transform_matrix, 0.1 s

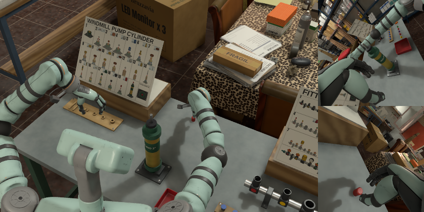R 762 -276 53, 0 0 -100, 100 0 0, 30, tips 13 18 105, 20 61 105, 5 61 105. L 468 91 322, 1 0 -100, -17 99 0, 46, tips 13 -10 105, 20 -69 105, 5 -69 105. Base. Camera -414 -245 1214, 72 8 -69, 10 -100 -1
right matrix: -0.004 1.000 -0.002 0.762 1.000 0.004 -0.004 -0.276 -0.004 -0.002 -1.000 0.053; gripper: 0.030; thumb: 0.013 0.018 0.105; index: 0.020 0.061 0.105; middle: 0.005 0.061 0.105
left matrix: -0.985 -0.170 0.006 0.468 -0.170 0.986 -0.003 0.091 -0.005 -0.004 -1.000 0.322; gripper: 0.046; thumb: 0.013 -0.010 0.105; index: 0.020 -0.069 0.105; middle: 0.005 -0.069 0.105
base: 0.000 0.000 0.000

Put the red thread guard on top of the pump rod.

right matrix: -0.004 1.000 -0.001 0.763 1.000 0.004 -0.003 -0.275 -0.003 -0.001 -1.000 0.031; gripper: 0.029; thumb: 0.013 0.018 0.104
left matrix: -0.985 -0.170 0.005 0.468 -0.170 0.985 -0.003 0.091 -0.005 -0.004 -1.000 0.321; gripper: 0.047
